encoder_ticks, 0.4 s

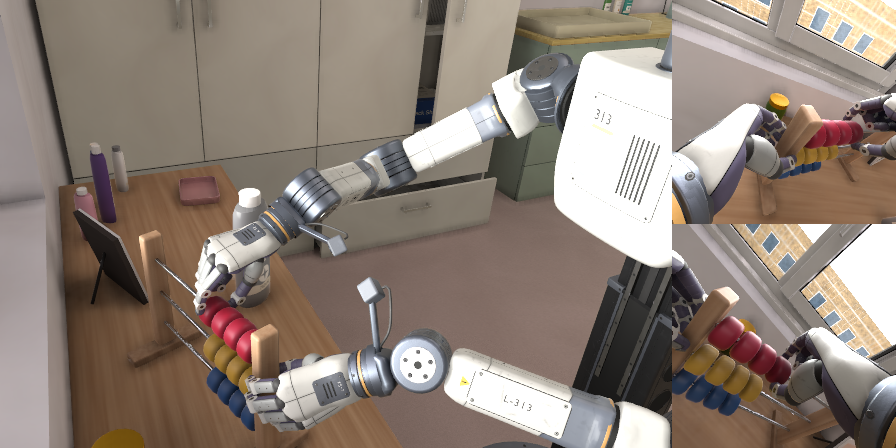R joints 49 29 -48 88 19 -51 29, 729 -139 213, 45 0 -90, 85 30 42, 23, tips 15 19 124, 16 72 125, 6 44 71, -10 40 63, -21 40 57. L joints 46 23 -58 84 19 -35 103, 688 -12 173, 28 -80 -53, -94 -33 0, 30, tips 15 -25 124, 21 -70 125, 4 -71 125, -13 -66 122, -27 -68 109. Torso joints 781. Camera 859 533 749, -38 -78 -50, -91 41 4
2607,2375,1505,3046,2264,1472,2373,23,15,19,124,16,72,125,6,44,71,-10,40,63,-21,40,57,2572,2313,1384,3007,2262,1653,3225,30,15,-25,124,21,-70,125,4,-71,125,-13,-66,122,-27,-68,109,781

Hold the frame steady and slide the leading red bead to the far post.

2623,2413,1502,3004,2245,1498,2338,8,16,32,122,17,60,123,6,44,66,-10,40,59,-21,40,54,2572,2314,1383,3006,2263,1653,3224,15,16,-41,120,21,-58,123,4,-65,124,-13,-63,121,-27,-66,109,781
